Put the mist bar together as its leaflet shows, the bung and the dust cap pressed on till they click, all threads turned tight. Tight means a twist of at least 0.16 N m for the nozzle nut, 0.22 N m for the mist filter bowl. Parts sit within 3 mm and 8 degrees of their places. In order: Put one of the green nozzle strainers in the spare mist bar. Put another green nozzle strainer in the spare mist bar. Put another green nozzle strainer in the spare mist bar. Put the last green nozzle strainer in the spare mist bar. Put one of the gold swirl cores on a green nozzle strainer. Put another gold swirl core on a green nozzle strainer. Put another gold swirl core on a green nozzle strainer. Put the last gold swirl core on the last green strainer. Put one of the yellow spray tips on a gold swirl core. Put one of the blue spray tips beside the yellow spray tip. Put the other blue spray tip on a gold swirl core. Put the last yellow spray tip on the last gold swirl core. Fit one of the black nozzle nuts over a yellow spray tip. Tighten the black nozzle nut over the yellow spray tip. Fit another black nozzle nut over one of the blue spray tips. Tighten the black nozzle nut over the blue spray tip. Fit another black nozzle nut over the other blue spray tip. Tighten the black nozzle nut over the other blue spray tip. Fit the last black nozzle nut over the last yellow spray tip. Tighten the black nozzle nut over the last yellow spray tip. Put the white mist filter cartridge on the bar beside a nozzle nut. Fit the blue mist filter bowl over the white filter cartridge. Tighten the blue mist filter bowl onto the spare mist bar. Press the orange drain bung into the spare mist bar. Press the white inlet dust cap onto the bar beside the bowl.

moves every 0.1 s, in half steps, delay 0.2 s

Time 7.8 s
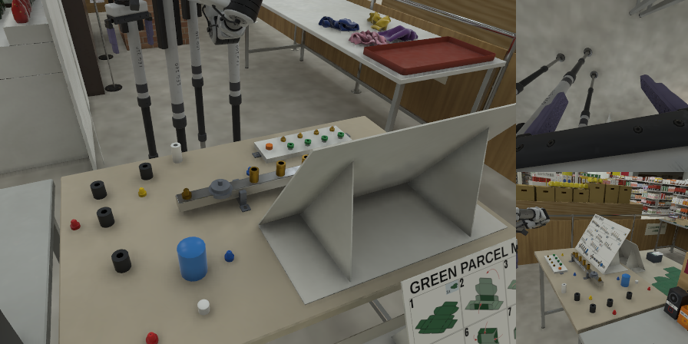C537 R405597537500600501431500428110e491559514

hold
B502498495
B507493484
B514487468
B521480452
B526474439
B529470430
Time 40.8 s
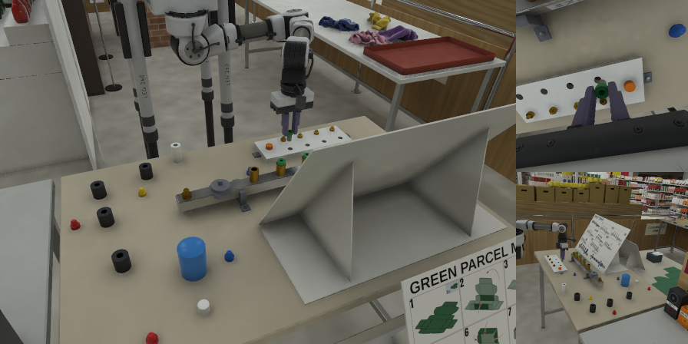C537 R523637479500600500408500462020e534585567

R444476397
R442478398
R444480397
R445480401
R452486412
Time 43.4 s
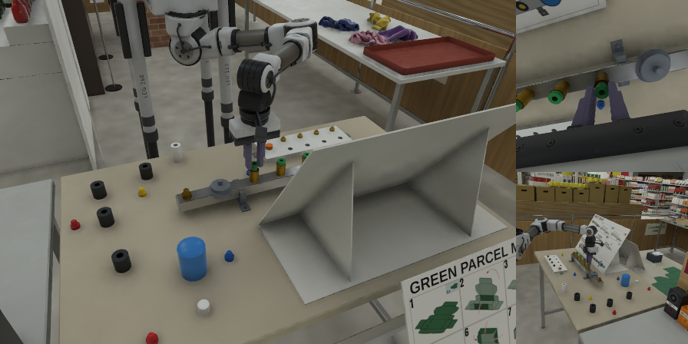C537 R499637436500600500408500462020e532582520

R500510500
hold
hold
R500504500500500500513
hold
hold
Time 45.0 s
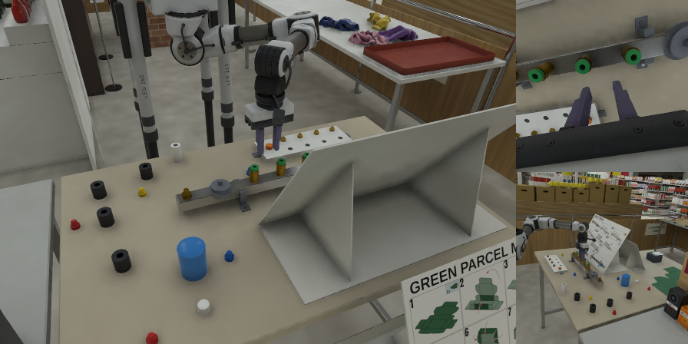C537 R513634456500600500410500456033e536581541

R567518600500490500500
R567518597500490500500
R567518597501490498500
R567518597503492500500
R567518597503492500500
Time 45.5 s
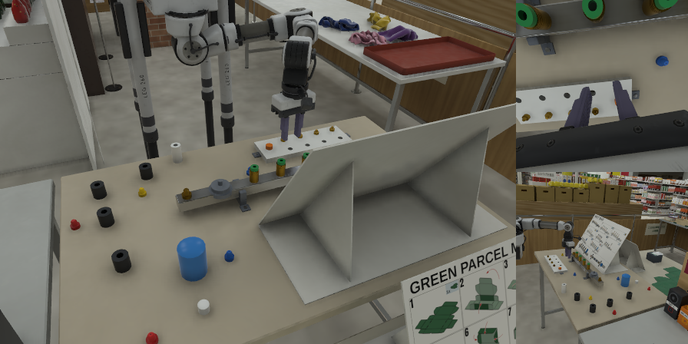C537 R528638478500600499414500449033e533585569

R567518597500490500500
R567518597500490500500
R561520589500492500500
R551524575501494498500
R537526552501494498500
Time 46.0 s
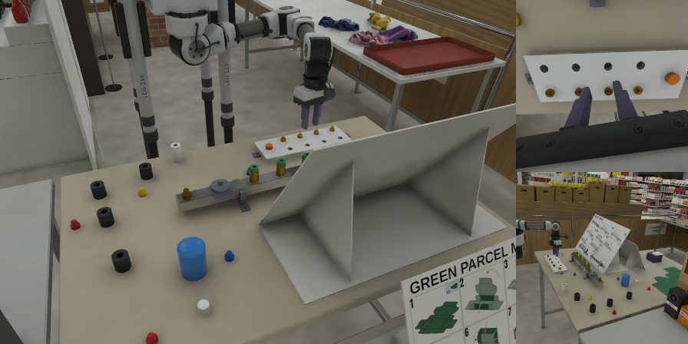C537 R545643502500600500418500443033e525589591

R519526530e490522518
R508520512e496516507
hold
hold
hold
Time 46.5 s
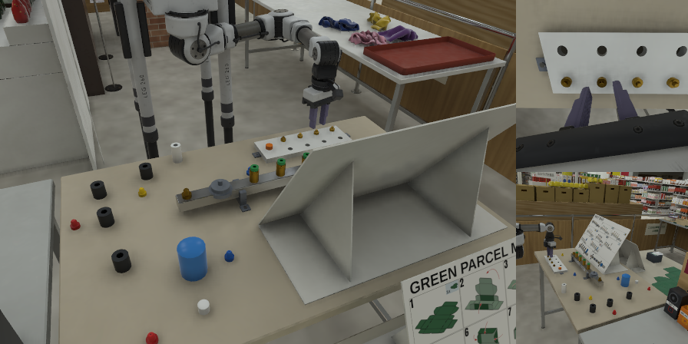C537 R550648509500600500419500441033e522593596

hold
R498510499
R498518499
R498528499
R500532500
R500528500
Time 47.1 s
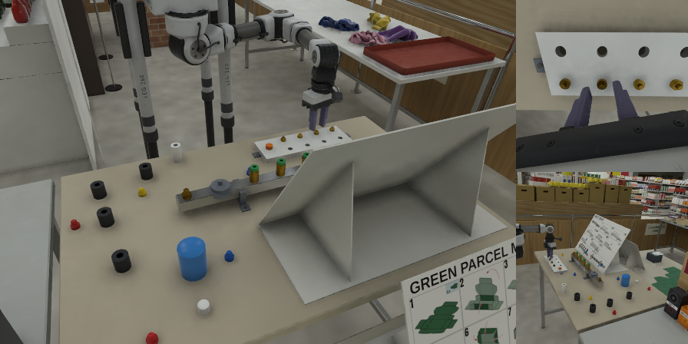C537 R550651509500600500419500441033e522594596

R500518500
R500508500
hold
hold
R500500500500500500476
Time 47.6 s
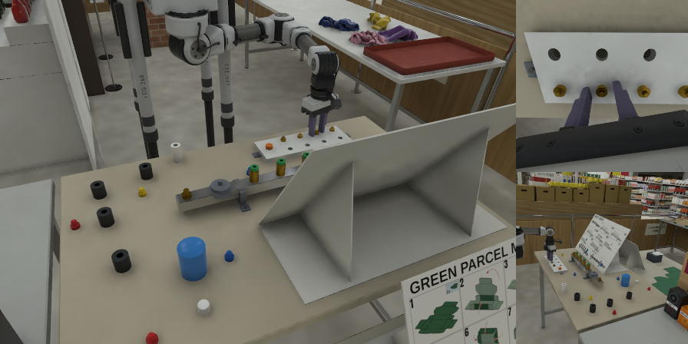C537 R550655509500600500419500441033e522596596

hold
hold
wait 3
R500498500
R500488500
R501472498
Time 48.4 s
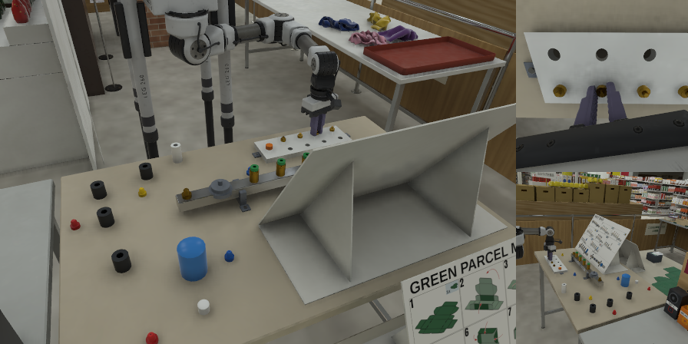C537 R550655509500600500419500441016e522596596

R500446487500502500500
R501428472500504500500
R501428443500506500500
R504442419502508501500
R504458400502508501500
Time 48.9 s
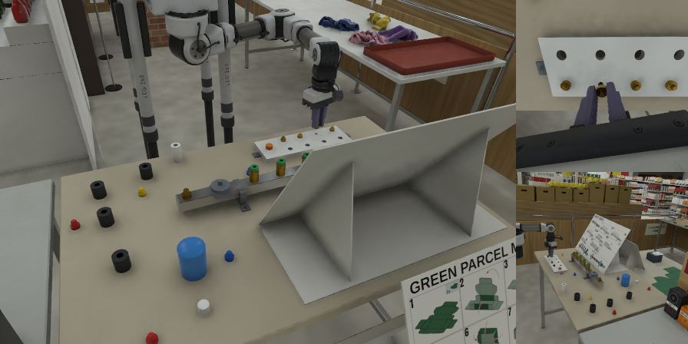C537 R550644506501600500418501442015e525589591

R503468395500508500500
R502472393498508499500
R502474393498508499500
R503476395498508499500
R504478400498508499500
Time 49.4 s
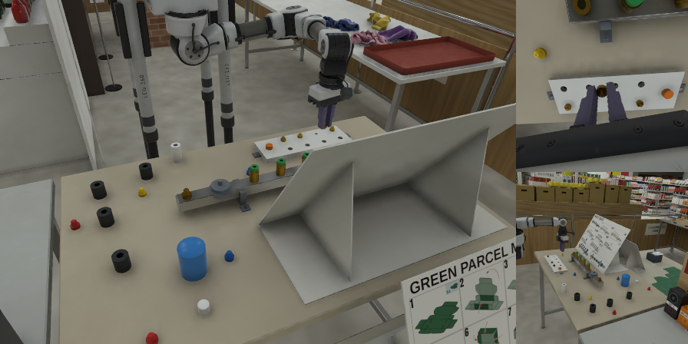C537 R550634480500600501414500448015e534584567

R503484413500506500500
R500494429500506500500
R501508453
R501514477
R502512494
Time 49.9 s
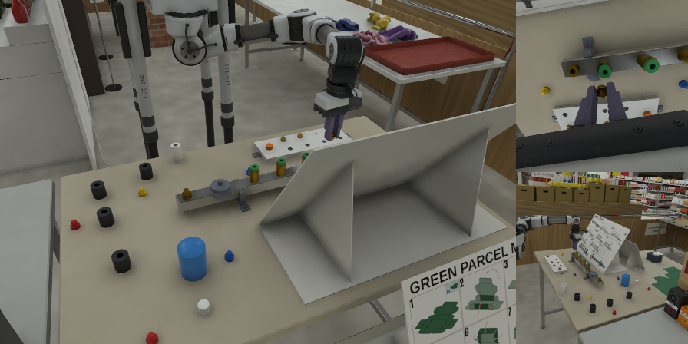C537 R551630459500600501411500454015e536582547

hold
hold
hold
R500502500
R500504500
R498508499
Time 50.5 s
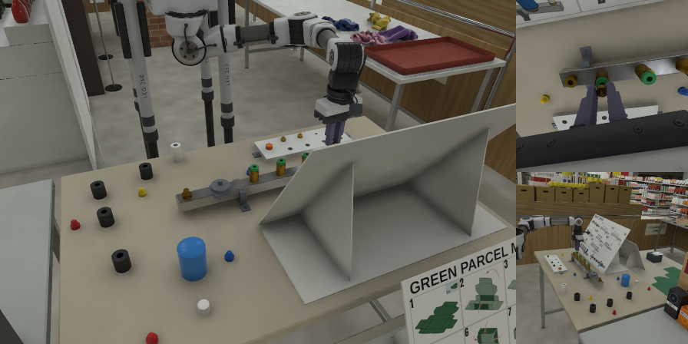C537 R551632457500600500411500454015e536583546

R500510500
R500510500
R500510500
R500510500
R500510500
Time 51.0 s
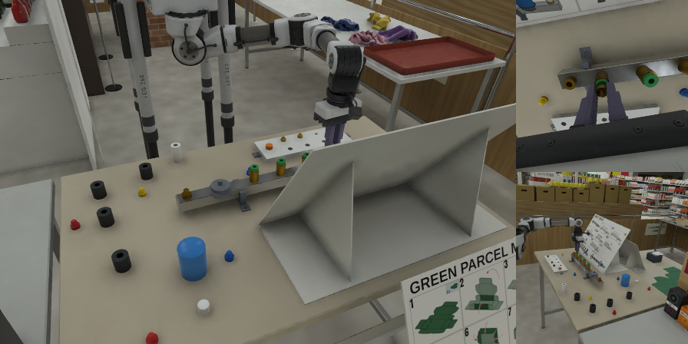C537 R551635457500600500411500454015e536584546

R500506500
R500504500
hold
hold
hold
R500500500500500500514
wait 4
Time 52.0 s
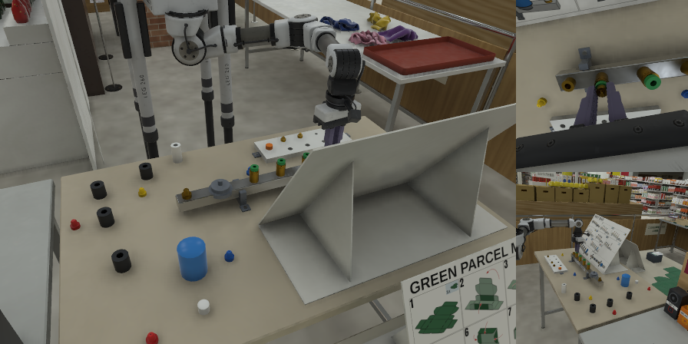C537 R551636457500600500411500454015e536585546

hold
R500498500
R500486500
R502472504
R505462528500496500500
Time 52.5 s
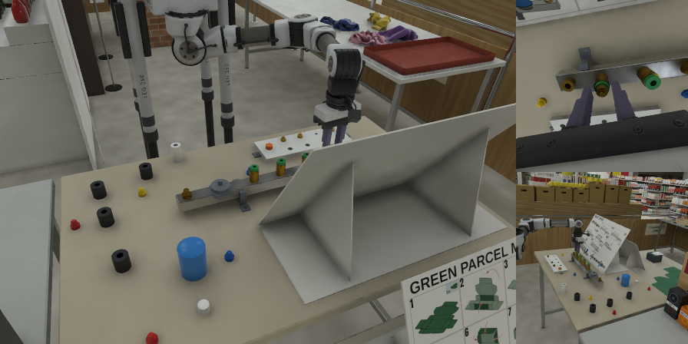C537 R551635457500600500411500454029e536584546

R512464557500490500504
R519486585500486500500
R524512602500484500500
R524532610500484500500
R524534610500484500500
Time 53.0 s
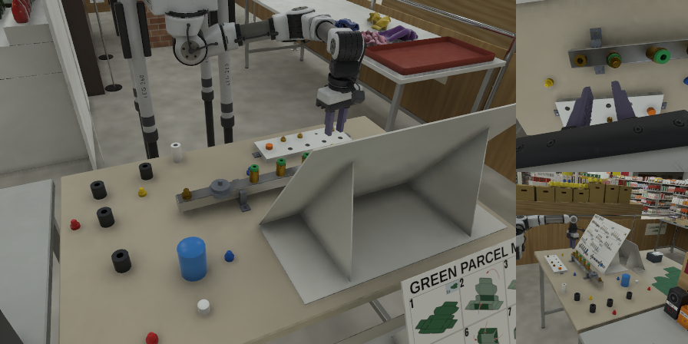C537 R555631475500600500416500445029e535582561

R523534609500484500500
R523534609502482501500
R524534607502482501500
R524534605500484500500
R520536591500486500500
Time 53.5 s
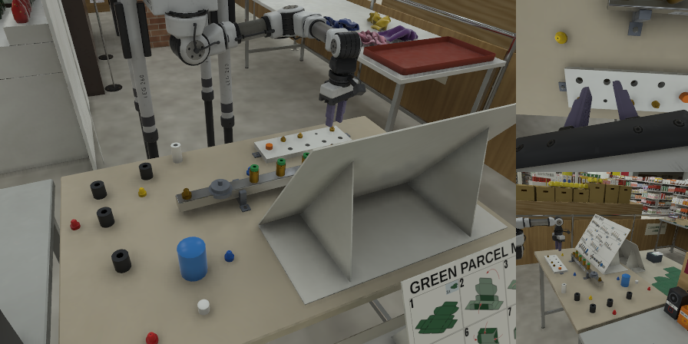C537 R560639499500600500425500434033e528587584

R515536571500488500500
R509532542
R504526520
R500516506502500501500
hold
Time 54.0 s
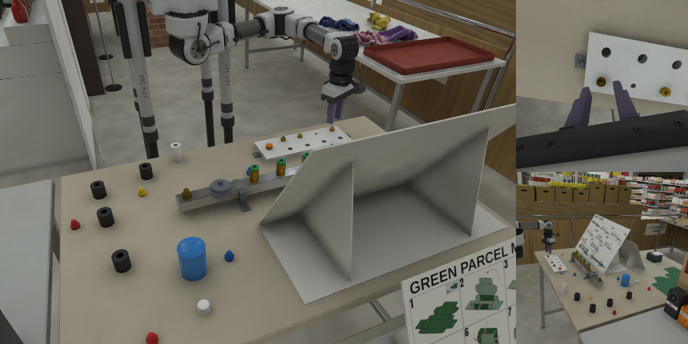C537 R564647515500600500430500429033e522591596

hold
hold
R500508500
R500520500
R498530499e504524501
R498534499
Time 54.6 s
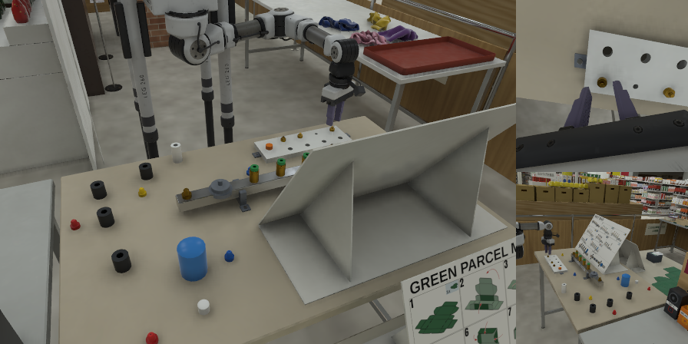C537 R564649515500600500430500429033e522592596

R500528500
R502520501
hold
hold
R500500500500498500475
